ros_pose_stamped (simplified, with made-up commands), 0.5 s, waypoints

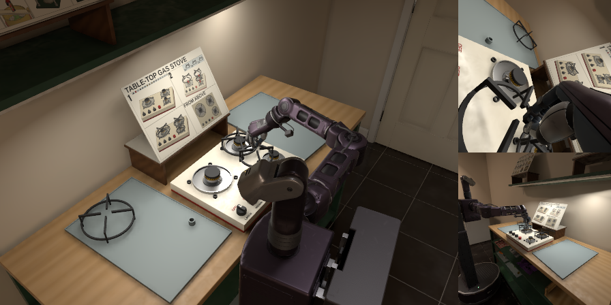R 351 -552 980, 17 -15 -98, 83 56 6, 0, tips 12 32 104, 20 44 106, 6 45 105, -8 35 47, -18 35 43. Base. Camera -84 494 1873, 35 -69 -64, -89 -46 0
pose: {position: {x: 0.3509, y: -0.5522, z: 0.9802}, orientation: {x: 0.470, y: 0.876, z: -0.025, w: 0.108}}
gripper: {position: 0.0000}
thumb: {thumb_x: 0.0124, thumb_y: 0.0323, thumb_z: 0.1039}
index: {index_x: 0.0202, index_y: 0.0442, index_z: 0.1058}
middle: {middle_x: 0.0058, middle_y: 0.0451, middle_z: 0.1048}
ring: {ring_x: -0.0085, ring_y: 0.0350, ring_z: 0.0471}
little: {little_x: -0.0183, little_y: 0.0349, little_z: 0.0428}
base: {forward: 0.0000, left: 0.0000, turn_left: 0.000}

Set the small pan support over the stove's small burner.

pose: {position: {x: 0.3196, y: -0.6499, z: 0.9706}, orientation: {x: 0.477, y: 0.873, z: -0.024, w: 0.104}}
thumb: {thumb_x: 0.0171, thumb_y: 0.0631, thumb_z: 0.0865}
index: {index_x: 0.0154, index_y: 0.0269, index_z: 0.0968}
middle: {middle_x: 0.0036, middle_y: 0.0307, middle_z: 0.0961}
ring: {ring_x: -0.0087, ring_y: 0.0343, ring_z: 0.0477}
little: {little_x: -0.0180, little_y: 0.0350, little_z: 0.0428}
